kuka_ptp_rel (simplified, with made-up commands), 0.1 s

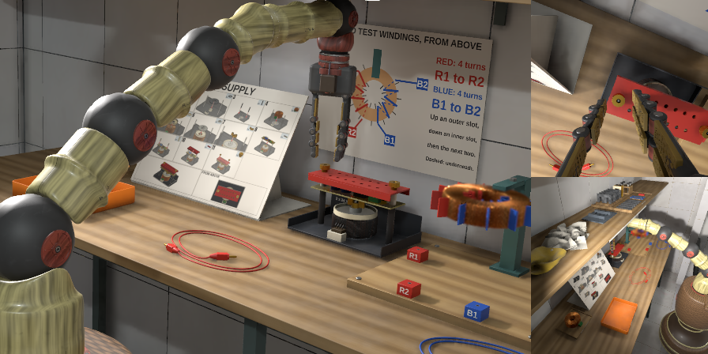R joints -3 52 2 33 0 93 161, 829 46 174, 0 0 -100, 38 -93 0, 40. Torso joints 31. Base. Camera -690 -1004 585, 76 60 -25, 63 -77 6

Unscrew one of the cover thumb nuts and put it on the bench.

PTP_REL {A1 -0.10, A2 1.09, A3 -0.60, A4 -1.21, A5 0.00, A6 0.74, A7 0.09}
SET_base({forward -2.1, left -2.6, turn_left 0.00})
